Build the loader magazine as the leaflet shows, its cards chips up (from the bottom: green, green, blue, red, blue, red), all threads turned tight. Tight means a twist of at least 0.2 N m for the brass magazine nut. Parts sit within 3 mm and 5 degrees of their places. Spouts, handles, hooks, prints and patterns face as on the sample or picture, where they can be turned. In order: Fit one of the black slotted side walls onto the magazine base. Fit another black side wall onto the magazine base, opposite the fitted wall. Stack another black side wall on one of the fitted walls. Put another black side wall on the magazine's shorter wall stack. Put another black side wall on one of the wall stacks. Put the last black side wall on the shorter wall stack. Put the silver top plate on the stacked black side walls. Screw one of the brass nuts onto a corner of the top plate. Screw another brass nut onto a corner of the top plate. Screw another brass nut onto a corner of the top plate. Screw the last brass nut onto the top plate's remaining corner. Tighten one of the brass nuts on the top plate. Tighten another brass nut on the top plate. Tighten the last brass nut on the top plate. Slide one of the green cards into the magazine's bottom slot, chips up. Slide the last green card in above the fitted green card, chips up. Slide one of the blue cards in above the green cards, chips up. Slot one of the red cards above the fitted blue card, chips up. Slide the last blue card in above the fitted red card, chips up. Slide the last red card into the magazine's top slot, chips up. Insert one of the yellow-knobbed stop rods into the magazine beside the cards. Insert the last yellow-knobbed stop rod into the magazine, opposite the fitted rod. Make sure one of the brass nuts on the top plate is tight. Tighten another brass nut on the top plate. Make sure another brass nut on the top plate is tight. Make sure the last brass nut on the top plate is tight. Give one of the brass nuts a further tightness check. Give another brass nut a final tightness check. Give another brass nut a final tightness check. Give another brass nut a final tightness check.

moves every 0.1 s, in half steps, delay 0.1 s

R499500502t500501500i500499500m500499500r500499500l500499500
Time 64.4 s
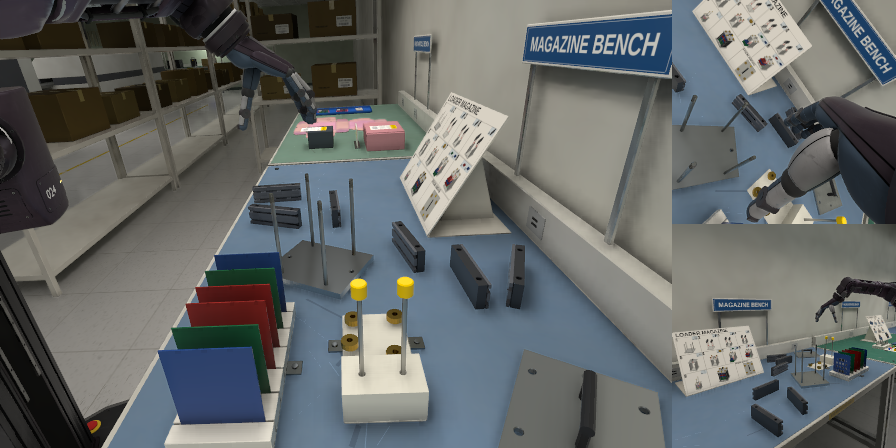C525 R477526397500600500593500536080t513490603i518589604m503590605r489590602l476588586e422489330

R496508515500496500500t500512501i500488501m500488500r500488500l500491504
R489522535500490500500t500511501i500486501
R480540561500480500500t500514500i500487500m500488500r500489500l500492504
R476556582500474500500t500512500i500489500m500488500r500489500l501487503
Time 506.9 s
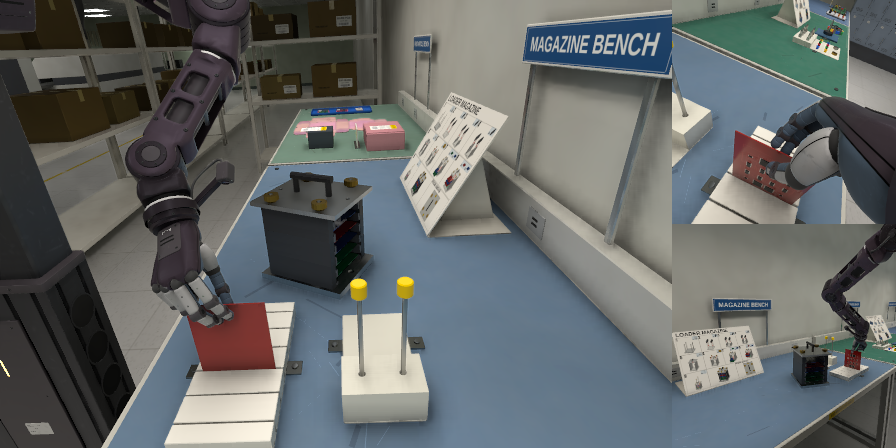C525 R462572345541591500500500400013t512526604i520552605m505552605r492534556l482533550e456490417

hold
Rt500504500i500494500m500495500
Rt500504500i500494500m500494500
Rt500504500i500495500m500495500
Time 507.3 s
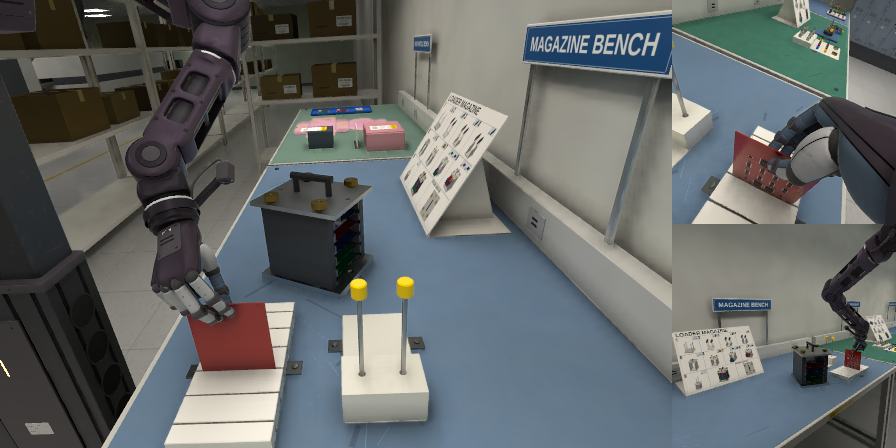C525 R462572345541591500500500400002t512531604i521546606m505546606r492534556l482533550e456490417

Rt500504500m500495499
Rt501506498i498494498m500497498
Rt503521490i496488495m499490494r500500498l500501498
Rt505534479i494482490m498484489l501500498
Rt506537475i494480488m497482488r500500497l501500498
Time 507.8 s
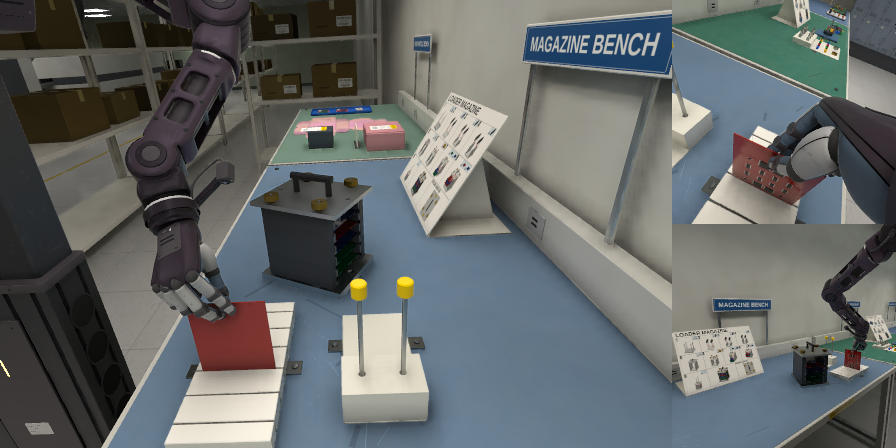C525 R462572345541591500500500400000t512533604i520542606m507543605r492534555l482533549e456490417

Rt506536476i493479489l501500498
R497496503r500500498
R497478503r500500498l500500498
R495458503r500500498l500500498
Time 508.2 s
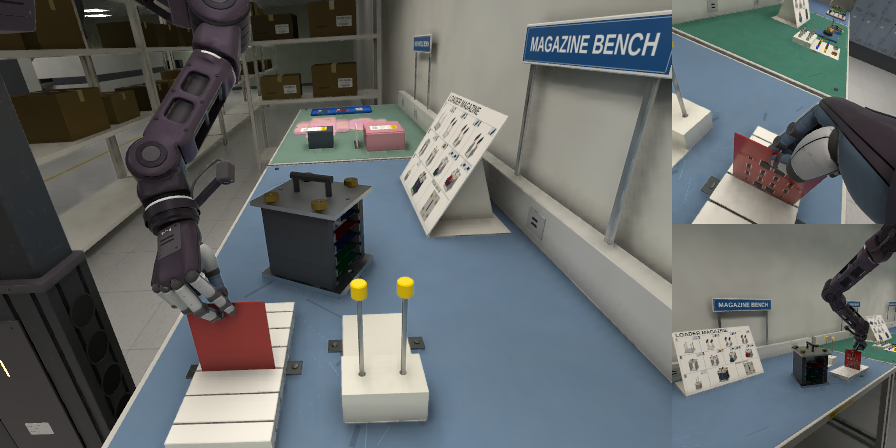C525 R462572345541591500500500400000t512534604i520542605m505542604r492534552l483533547e457489417

R475442502
R446442502500500500500i493480489r500500498l500501498
R411458503
R386478508501502498500
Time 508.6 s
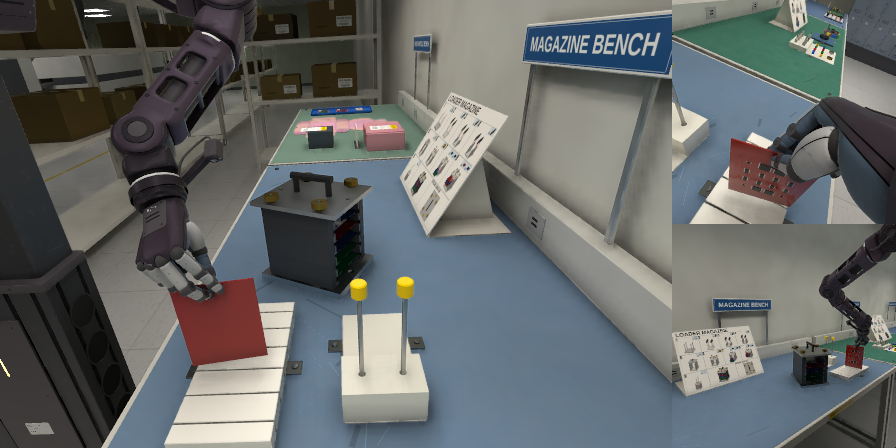C525 R456562345541591500500500400000t511534604i520541605m505543605r492534550l482534544e459485417

R379496529506512490500t508536476i494482490r500501498l500501499
R390502556514526478500
R418506591522542464500
R443510614529552454500
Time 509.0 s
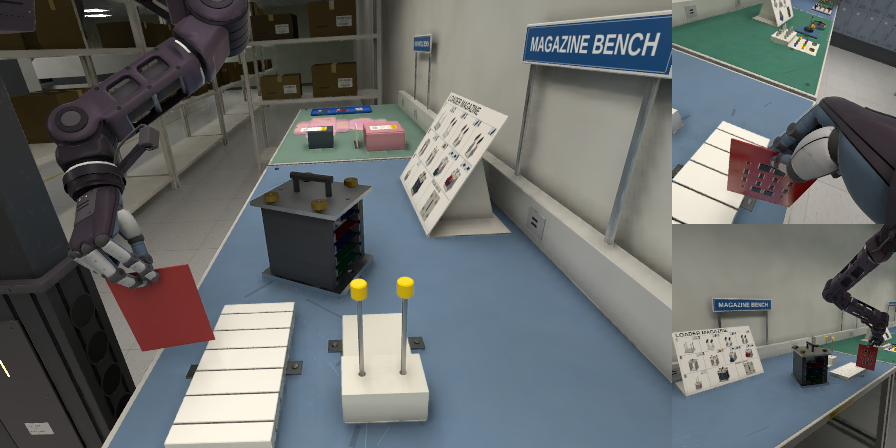C525 R435561352549587500489506401000t511534603i520541605m505543605r492535548l482535543e455491416

R463514628531556448500
R468514630532558446500m498481487r500501499
R471514622531556451500e494520560
R474512611529552454500e484532599
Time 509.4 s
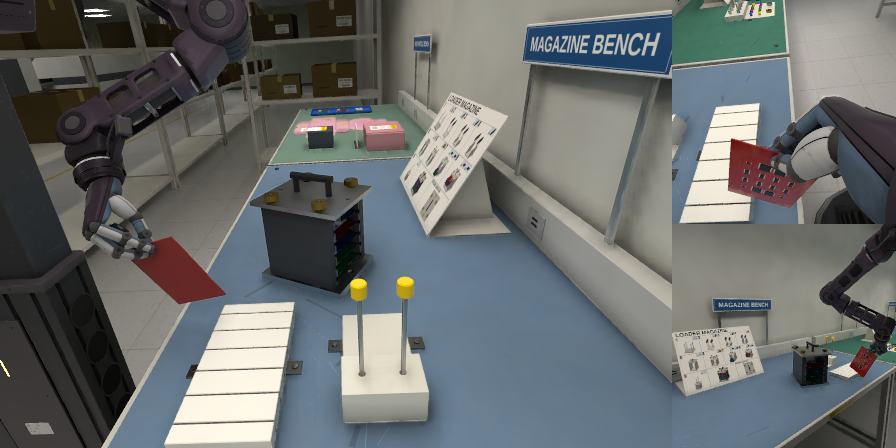C525 R429563375574567493461534414000t511534603i520541605m505543605r492535547l482535543e455493423

R474512614529550454500e476534631
R478512625530554449500e471522637
R479514634532560446500e470506626
R483516638535562443500e475490610
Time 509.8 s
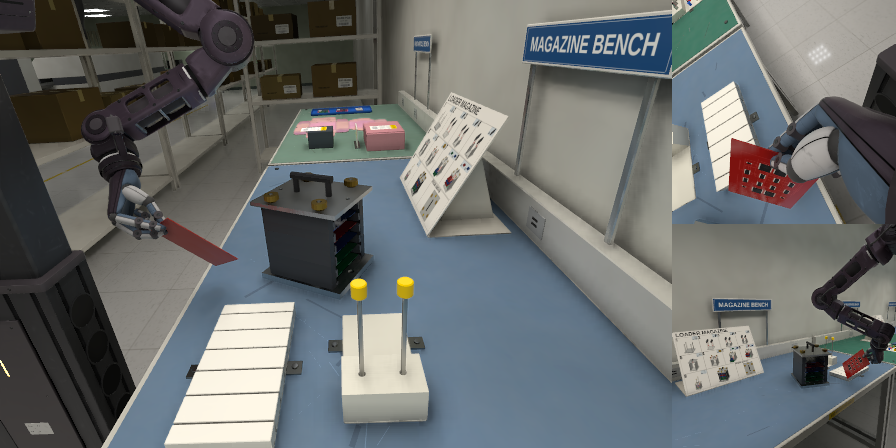C525 R425564396586545476450562439000t511534603i520541605m505543605r492535547l482535543e450498447

R493514638535564443500e484478591
R509514636536564442500e492470572
R527512633536564442500e497460566
R544512628533564442500e498452564
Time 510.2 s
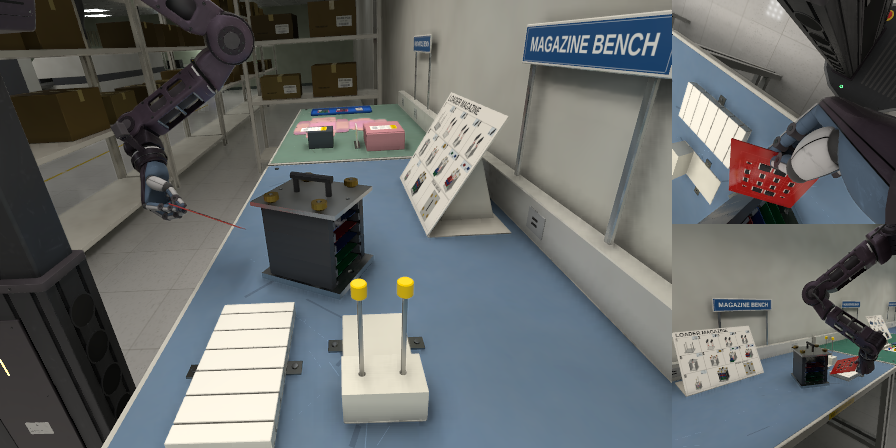C525 R425567421582522447461589476000t511534603i520541605m505543605r492535547l482535543e448493463

R554510616532560446500e504454548
R561510601530552452500e509462526
R561506564522538464500e511470512
R553502524512520479500e510474506
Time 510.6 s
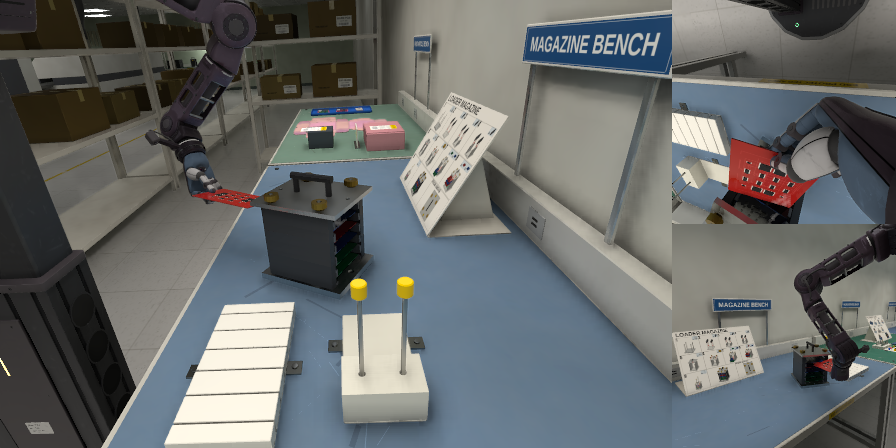C525 R434568441563511423490599506000t511534603i520541605m505543605r492535547l482535543e449485469

R537500497505508491500
R518500491
hold
hold
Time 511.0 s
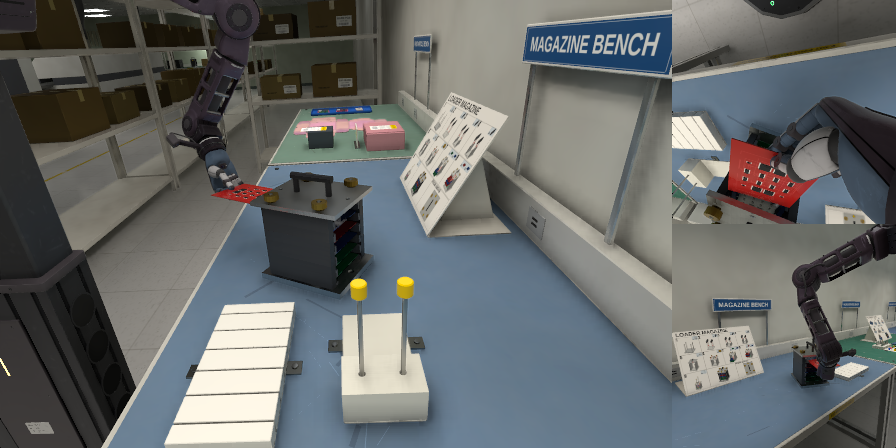C525 R441569442558510419497599510000t511534603i520541605m505543605r492535547l482535543e450483469

hold
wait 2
R497500497
hold
hold
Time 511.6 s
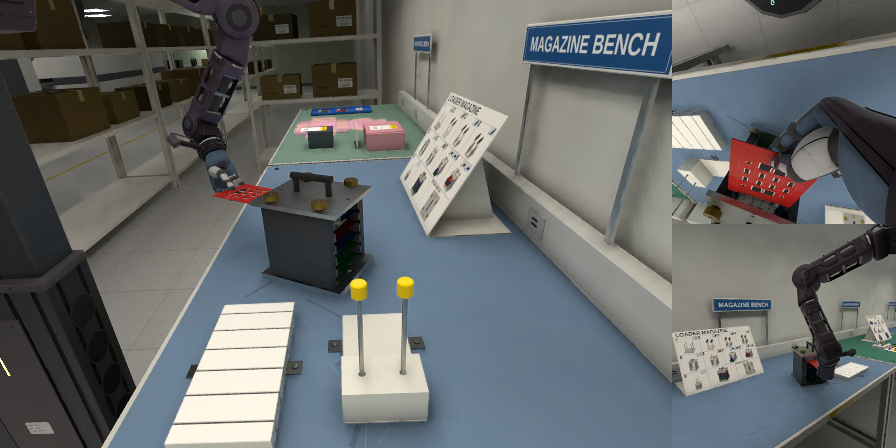C525 R441569442558510419497599510000t511534603i520541605m505543605r492535547l482535543e450483469

hold
R501498498501500498500
R505498494504498495500
R508498491508498494500
R508498491508496494500
R506498492507498495500
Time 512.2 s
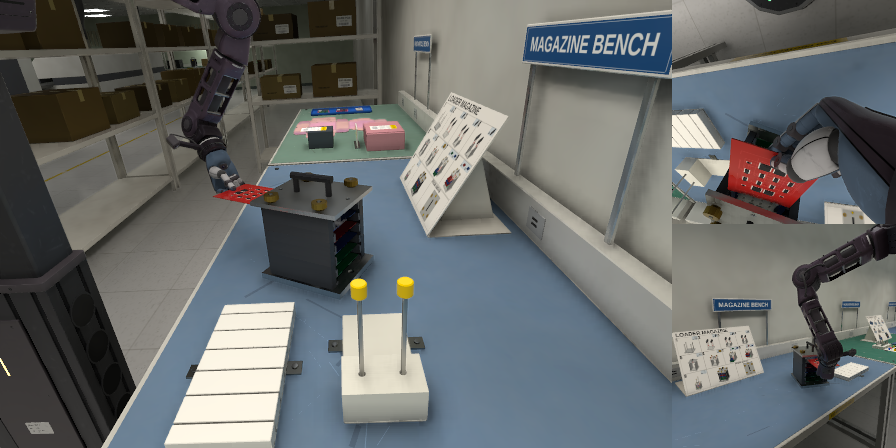C525 R442569441559511420499599513000t511534603i520541605m505543605r492535547l482535543e451483468

R508498494504498495500
R509498492
R509498492503500497500
R509500492501500498500
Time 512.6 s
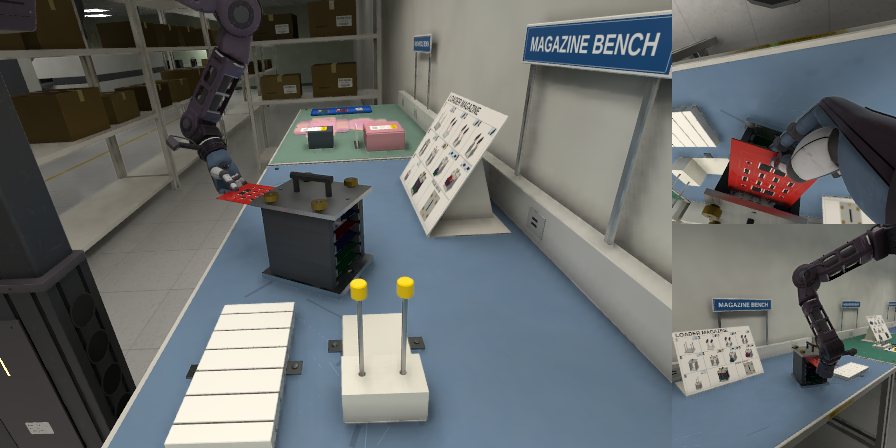C525 R444568440560511421501599515000t511534603i520541605m505543605r492535547l482535543e452482467

R509500492
R511500493
R507498495
hold
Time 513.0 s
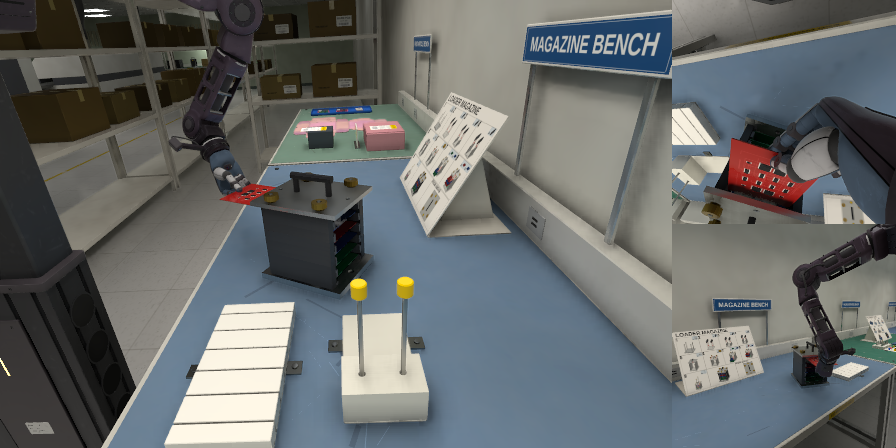C525 R446568438561512421502599516000t511534603i520541605m505543605r492535547l482535543e453482466

hold
hold
R512500492t508533479i495483491m498482488r499501500
R527500484t507528484i496487493m499485490
R546500473t506524488i497489495m499487492
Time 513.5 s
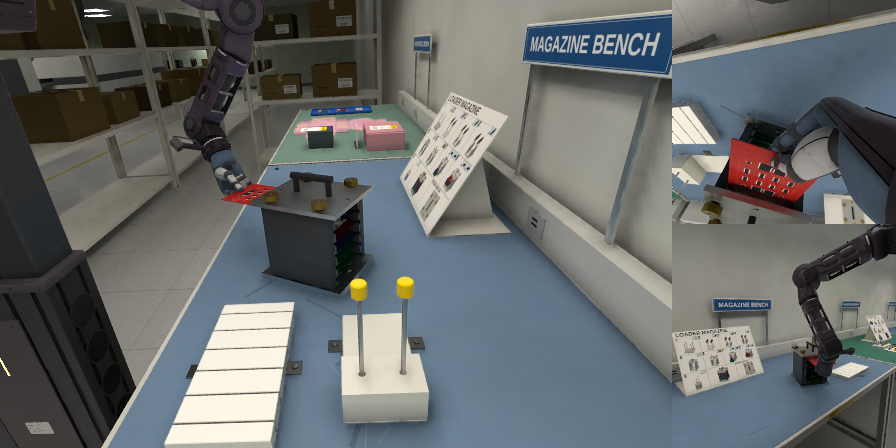C525 R448568437560512421502599516000t512534603i520541605m505543605r491536547l482535543e454481464

R551500470t505521490i497490496m499488493
R556500468t505519491i497491496m499489494
R554500470t504518492i496492496m500490494e522488458
R545500475t504517493e519492459
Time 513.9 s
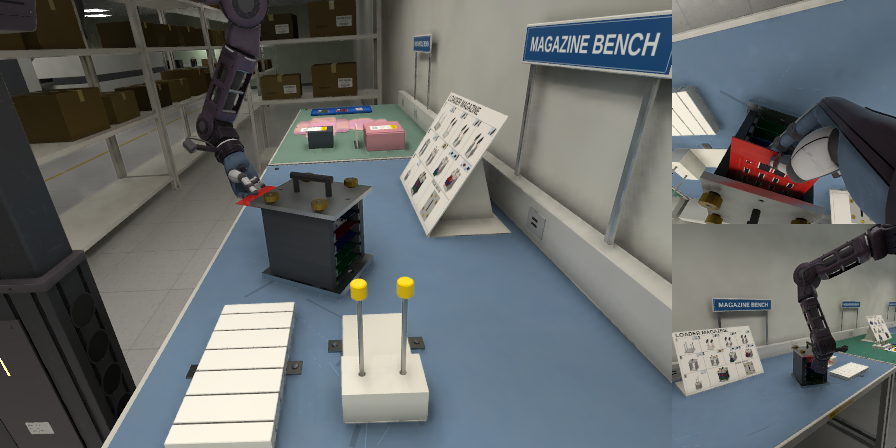C525 R458569432560512421502599516000t512533604i520541605m507543605r491536547l482535543e458478458

R532500480t503517493i498495498e517494462
R517500489503498500500t504516494m497491495
hold
hold
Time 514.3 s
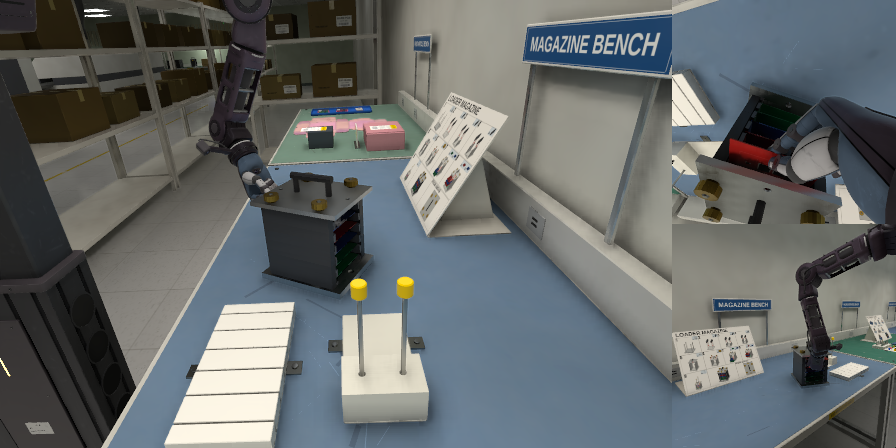C525 R464569428561512422502599517000t512532604i520541605m505543605r491536547l482535543e460478453

Rt504516494i499496499m500493496
hold
Rt502509497i499498499m500496498
Rt499500500i499499500m499498500
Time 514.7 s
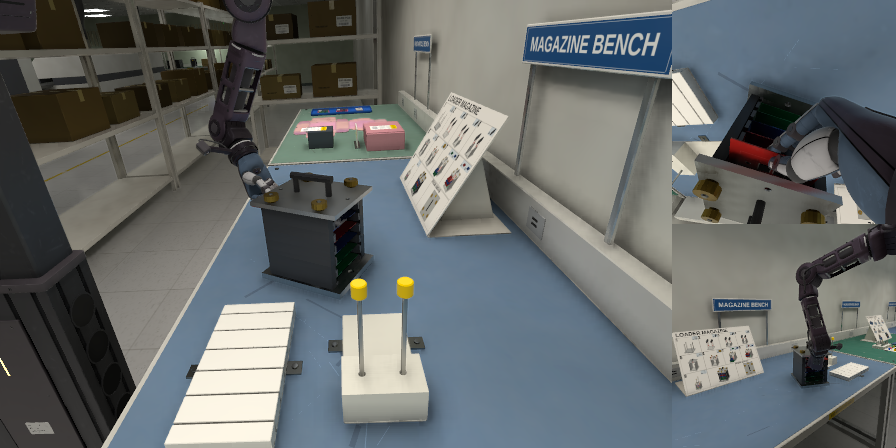C525 R464569429561512422502599517000t512533604i520542606m506543605r491536547l482535543e460478453

Rt500497500i499501500m499501499
Rt500495500i500503500m499503499
Rt501491500i500510500m500509499r500500501l500500501
Rt501487500i500513500m499514500r500498503
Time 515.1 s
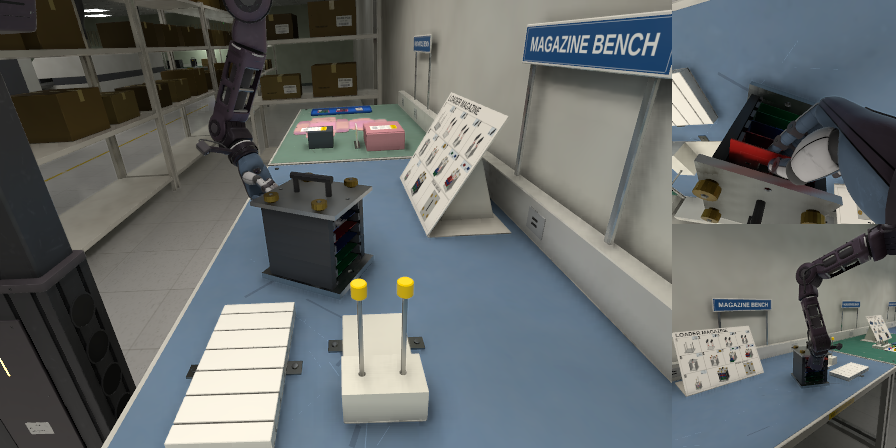C525 R464569429561512422502599517003t512529604i520544606m505546605r491536547l482535543e460478453

Rt501493500i500513500m500511501r501497504l500498504
Rr500500504l500499503
Ri500503500m501501500r500500503l501498503
Rm501500500l501499502
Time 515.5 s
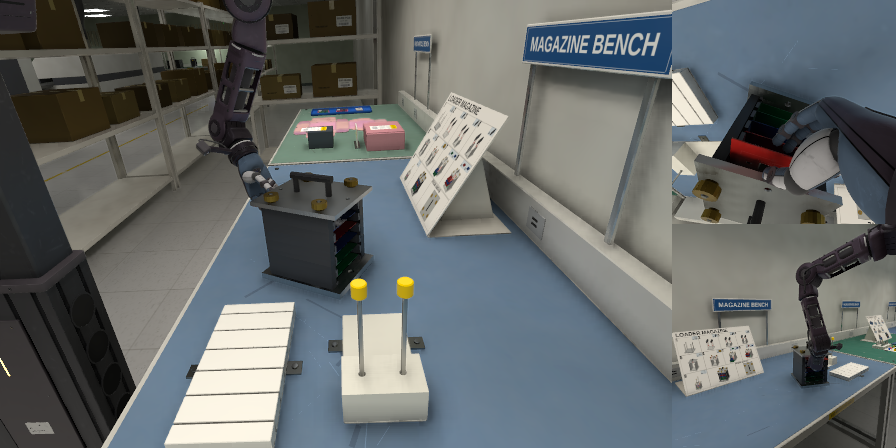C525 R464569429561512422502599517025t513520604i520558606m504558605r491534552l481533547e460478453

Rr500500502l501499502
Rr500500502
R492500504l500500501
R479500509500494500500r500500501
R468494513500488500500r500500501l500501501
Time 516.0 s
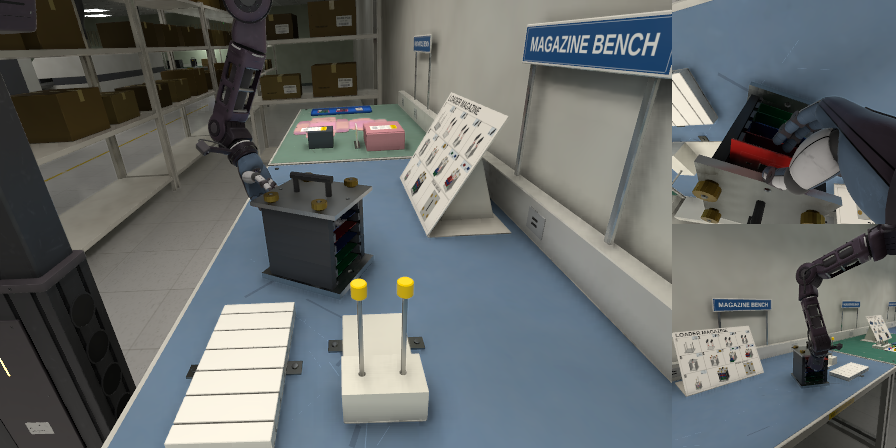C525 R463569429562512422502599517024t513521604i520558606m505558605r491534554l482532549e460478454

R467486509500480500500
R473476501498476499500
R481472495498474499500
R489474491500480500500
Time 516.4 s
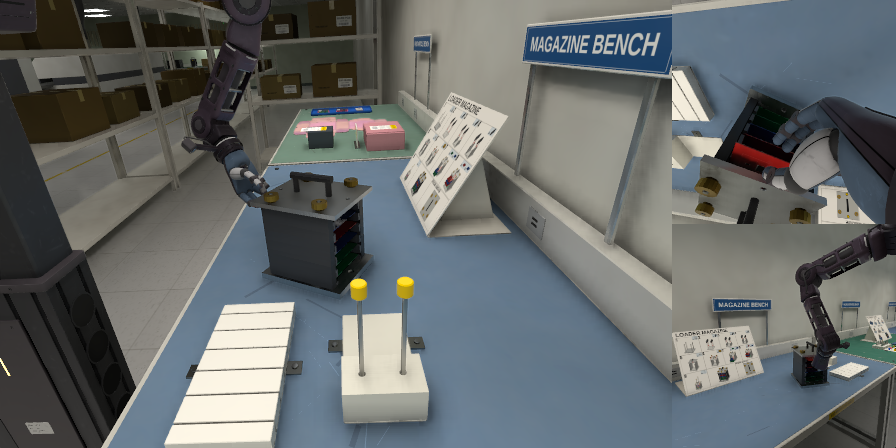C525 R458565430572512432499599517024t513521604i520558606m505558605r492534555l482533550e460478454

R494486495500488500500
R497494497
hold
hold
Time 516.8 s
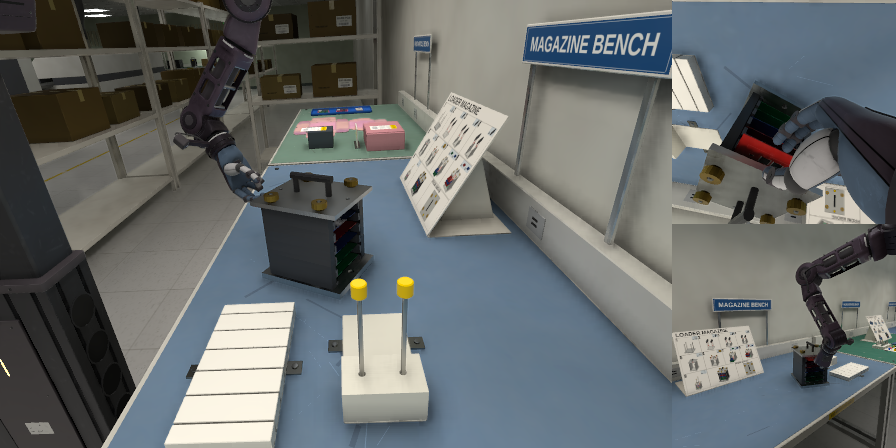C525 R458564430576512436498599517024t513521604i520558606m505558605r492534555l482533550e460478454

R516500490
R534500479
R544500472
R539500475
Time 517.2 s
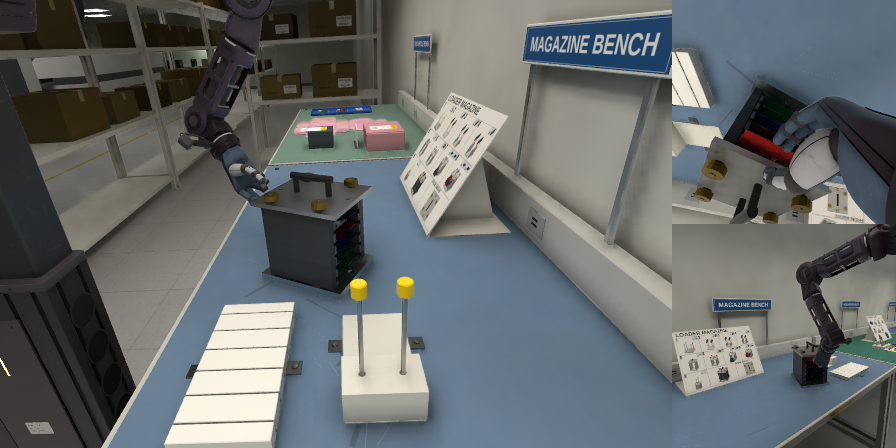C525 R463564427576512436498599516024t513521604i520558606m505558605r492534555l482533550e462476451

R532498480
R526498485
R516498490
hold
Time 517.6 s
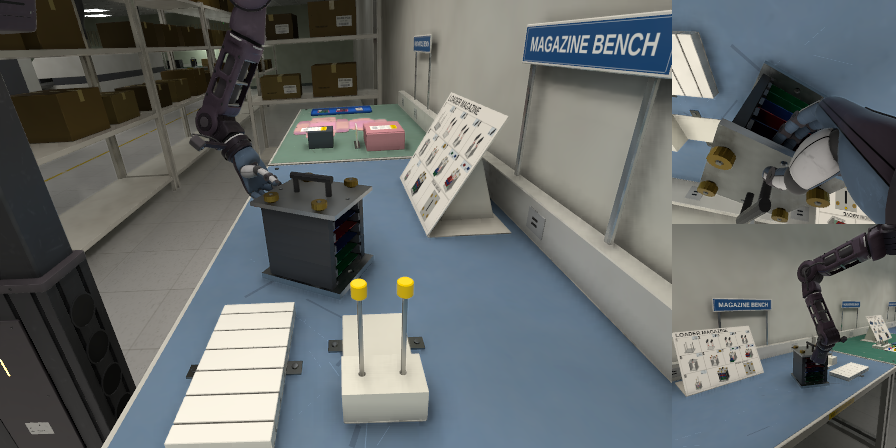C525 R468564423576512436498599516024t513521604i520558606m505558605r492534555l482533550e463474448

hold
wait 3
R497500503
hold
hold
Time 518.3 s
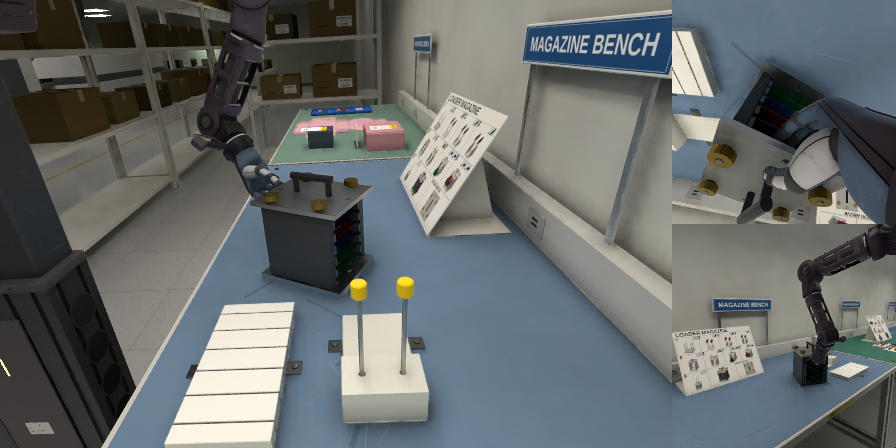C525 R469564423576512436498599517024t513521604i520558606m505558605r492534555l482533550e463474448

hold
R482498509
R467500517
R444502532
R432506537
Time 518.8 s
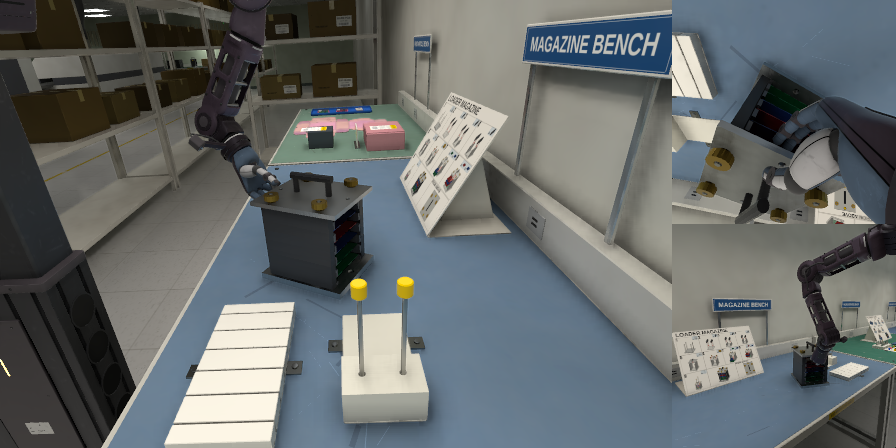C525 R465564425576512436498599517024t513521604i520558606m505558605r492534555l482533550e462476450

R423512542497500500500
R425516539e465538551
R442514532e466530550
R459510523e474518541
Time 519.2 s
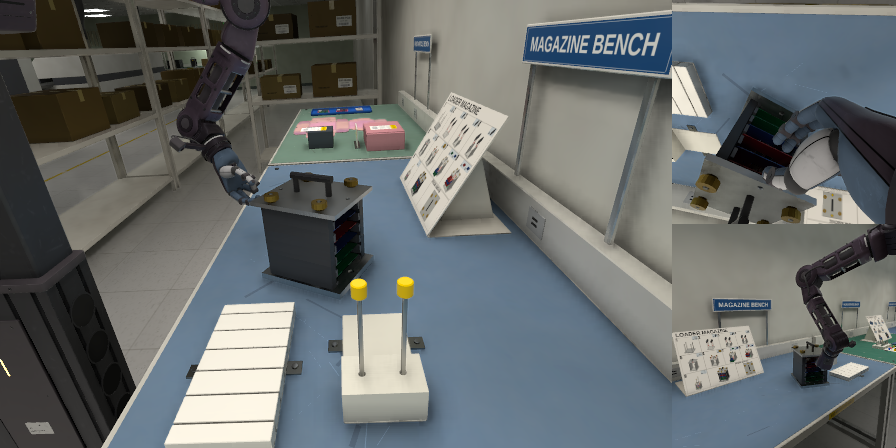C525 R452566433576512436498599516024t513521604i520558606m505558605r492534555l482533550e456482459

R477506512e485510524
hold
hold
hold
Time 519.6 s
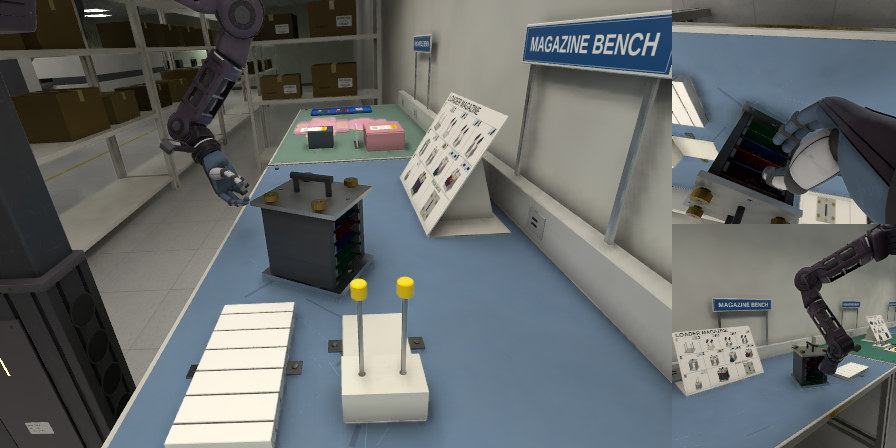C525 R448567435576511436498599516024t513521604i520558606m505558605r492534555l482533550e454484462

hold
R483498501t500497500i500503500m500503500e493502512
R467500501e481508526
R449500501t500498500e469514540
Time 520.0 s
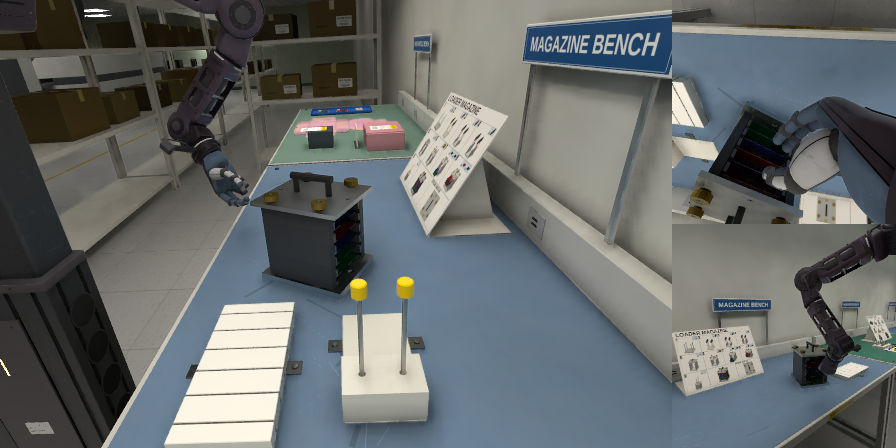C525 R446567435576512436498599516027t513519604i520559606m505559605r492534555l482533550e452484464

R445500500e463516544
R449498501e465514541
R460500501e473510529
R477500499e484506516
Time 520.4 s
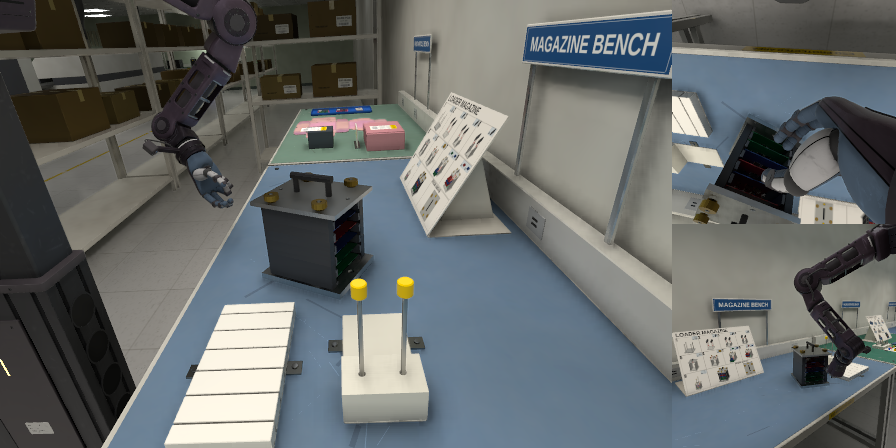C525 R437567435576512436498599516030t513518604i520561606m505561605r492534555l482533550e446487472

R490500499
hold
hold
B498499497
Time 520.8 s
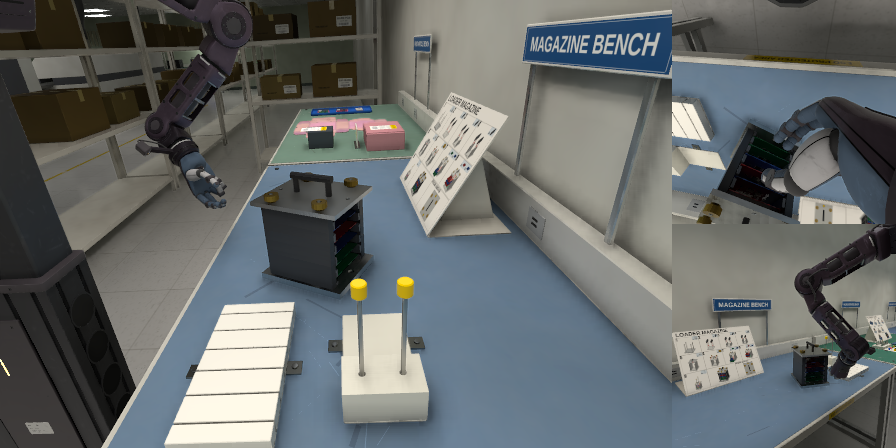C525 R435567435576512436498599516030t513518604i520561606m505561605r492534555l482533550e445488473

B494496490
B487492478
B479488465
B472484453
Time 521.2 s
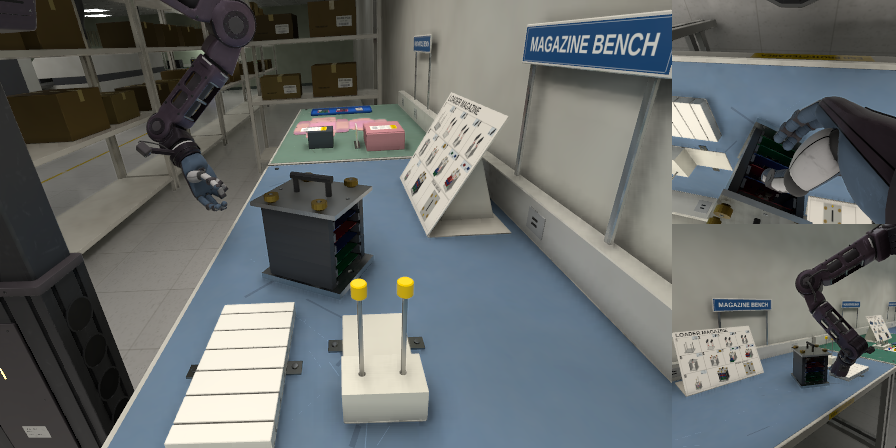C525 R439567427572511432499599515030t513518604i520561606m505561605r492534555l482533550e451487462

B466480444
B461478435
B456476427
B452475422
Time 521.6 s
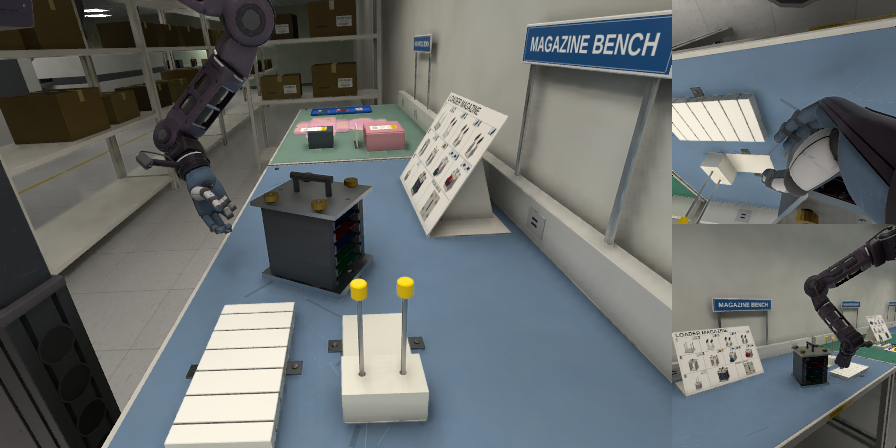C525 R448567394559511420502599515030t513518604i520561606m505561605r492534555l482533550e465488428

B450473419
B449473418
R496498499 B450473417
B450474418
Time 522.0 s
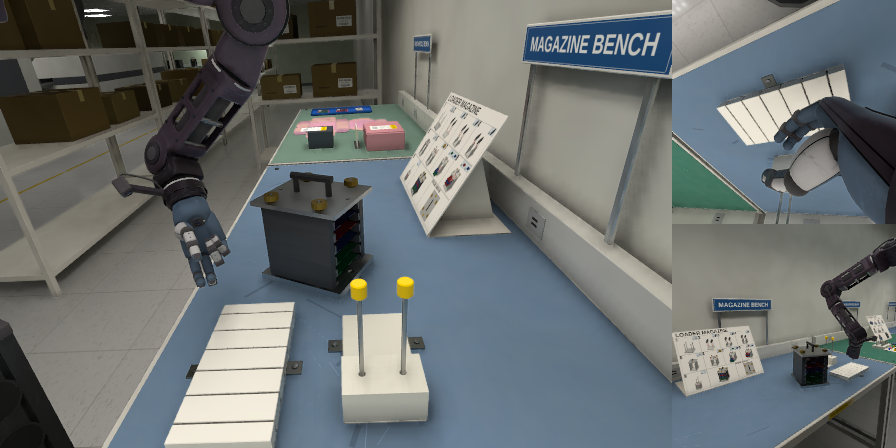C525 R450567351539512409505599515030t513518604i520561606m505561605r492534555l482533550e475488380

B453475422
B457476429
B461478436
B466481444
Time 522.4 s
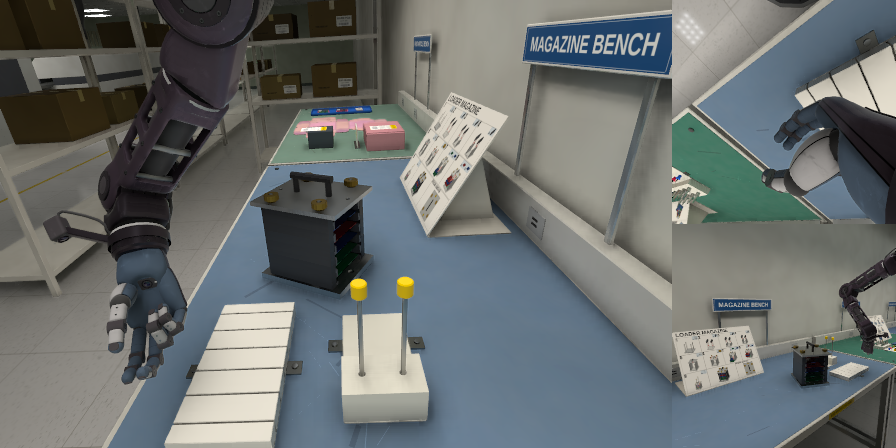C525 R443567312519512402508599513030t513518604i520561606m505561605r492534555l482533550e474488336

B473485455
B480488466
B487492478
B494496490
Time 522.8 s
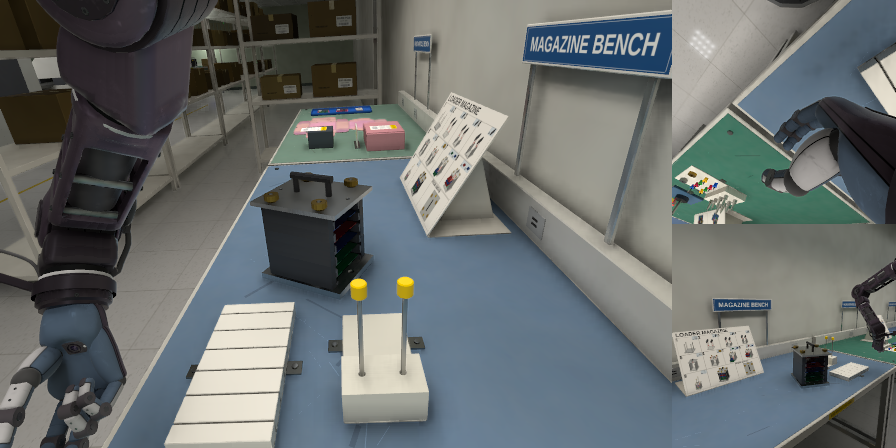C525 R437567294509512401510599513030t513518604i520561606m505561605r492534555l482533550e470488314

hold
hold
hold
hold
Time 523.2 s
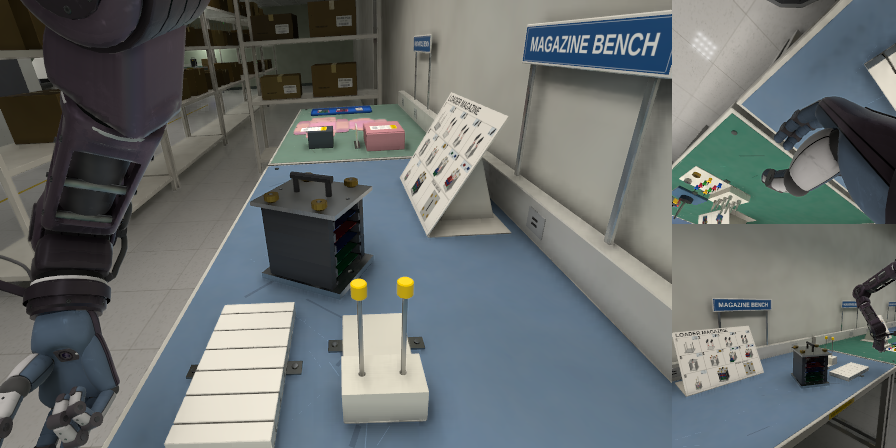C525 R437567294508511401510599512030t513518604i520561606m505561605r492534555l482533550e470488313

hold
R520490514513504498500
R544478529528508495500
R572464545545512491500
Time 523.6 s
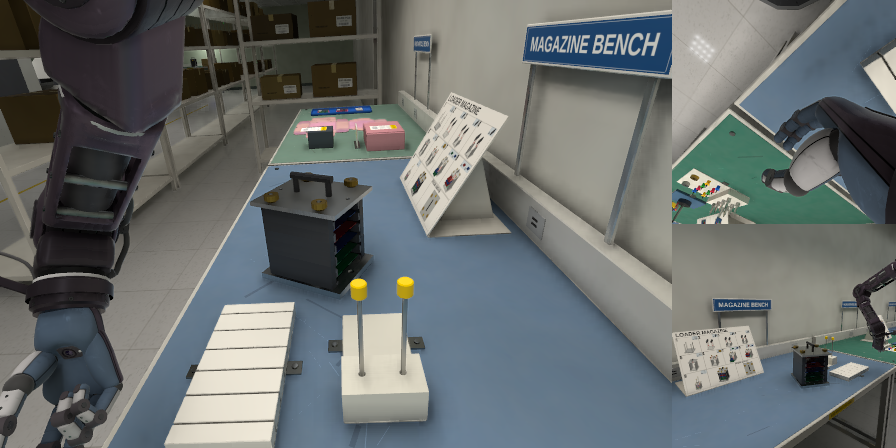C525 R441566296506519402511597520030t513518604i520561606m505561605r492534555l482533550e472483310

R585458551555516491500
R594454559562518489500e490408382
R597452558564518489500e468422374
R600450558563518488500e458436386
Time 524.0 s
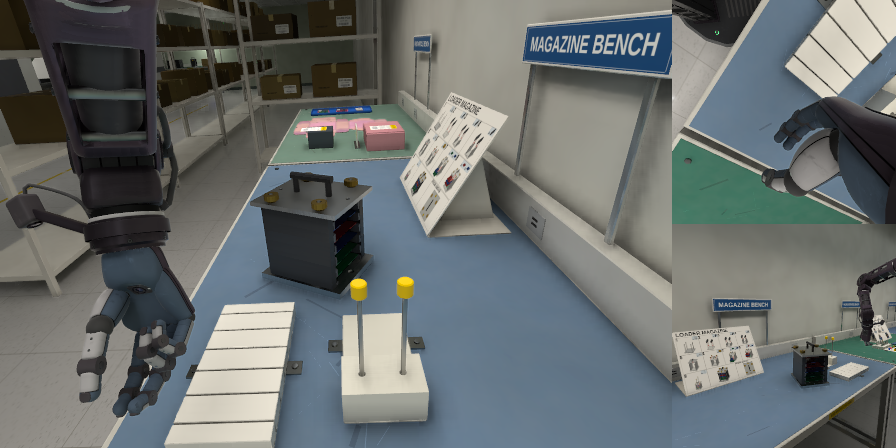C525 R457559307498554416521582553030t513518604i520561606m505561605r492534555l482533550e471466289

R601450557563518488500e457444409
R604454559566518487500
R603462558566518487500
R604472559566518487500
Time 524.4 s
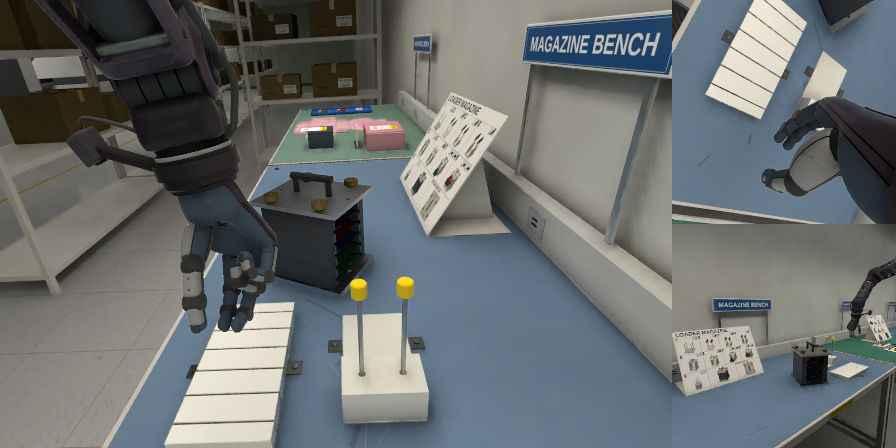C525 R476551318495584446534553578030t513518604i520561606m505561605r492534555l482533550e464457275

R604480559566520487500
R600490558564518489500
R592500552559518489500
R575506542547514490500
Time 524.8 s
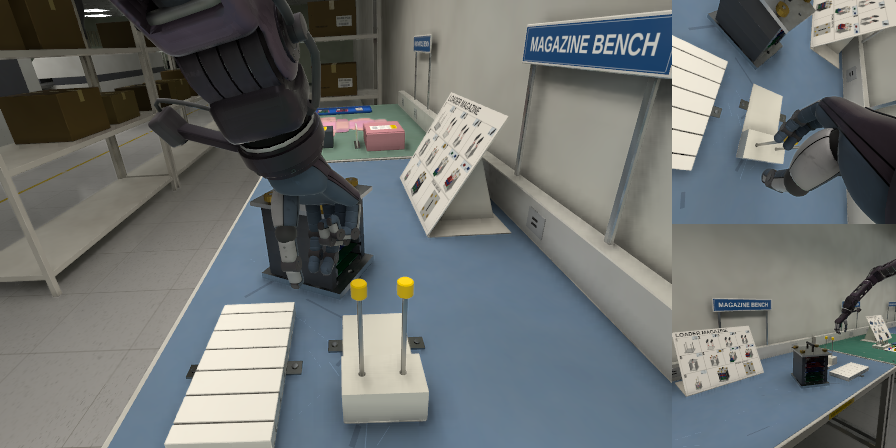C525 R496549330497599484547515587030t513518604i520561606m505561605r492534555l482533550e463457274

R552510531534510494500
R527508518518506497500
R511504509
R499500504501500498500
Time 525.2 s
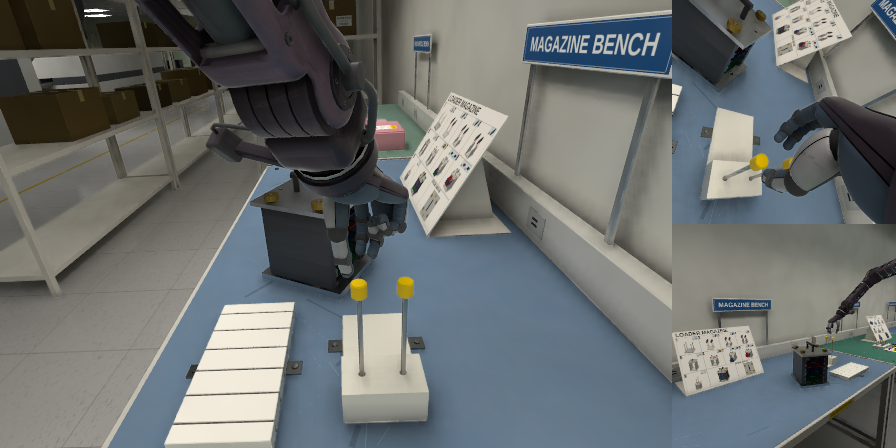C525 R503550335500600500551500586030t513518604i520561606m505561605r492534555l482533550e465458277

hold
hold
R496500502
hold
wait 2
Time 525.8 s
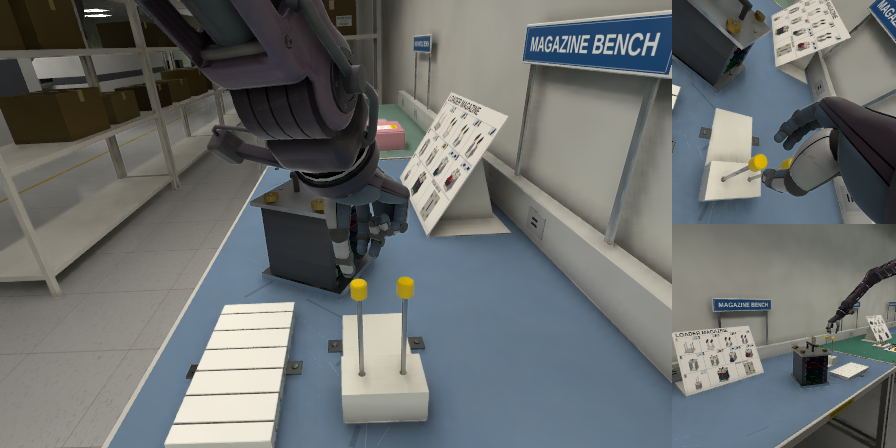C525 R503550335500600500551500586030t513518604i520561606m505561605r492534555l482533550e465458277

hold
hold
R493500505
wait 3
R495518503
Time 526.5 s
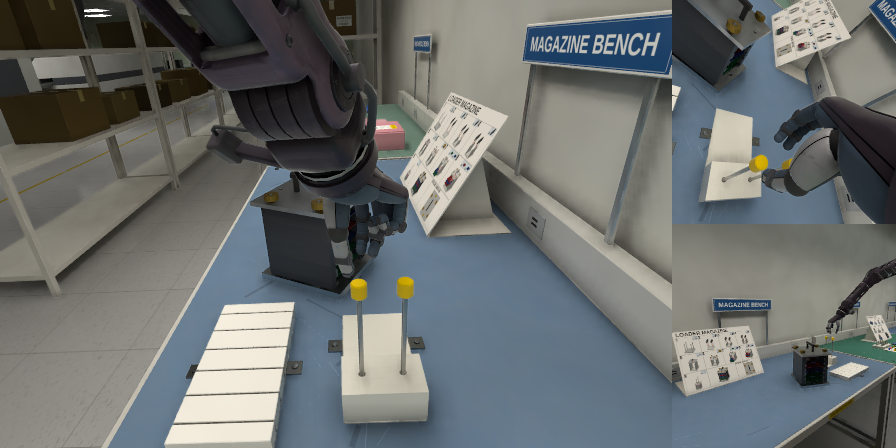C525 R503550335500600500551500586030t513518604i520561606m505561605r492534555l482533550e465458277

R493536502500502500500
R493548502
R495542503
R496528502
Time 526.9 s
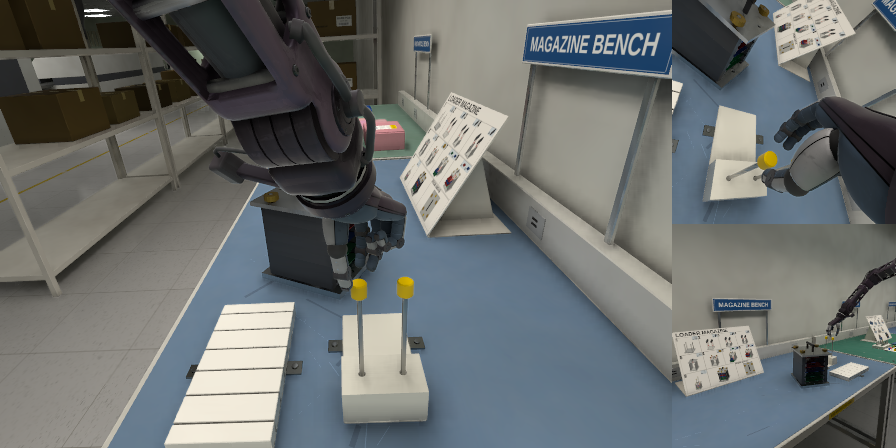C525 R503557335499600500551500586030t513518604i520561606m505561605r492534555l482533550e467463280

hold
hold
hold
hold
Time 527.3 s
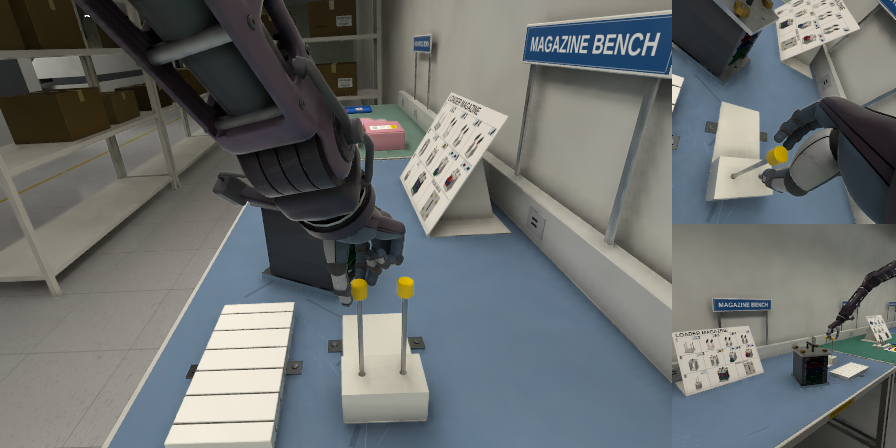C525 R503559335500600500551500586030t513518604i520561606m505561605r492534555l482533550e466464280

hold
hold
R497498503
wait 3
Rt500507501i499497501m498496501
Rt501513498i499492498m498493497
Rt501514498i499492499m498493498
Rt502515496i500492498m500493497
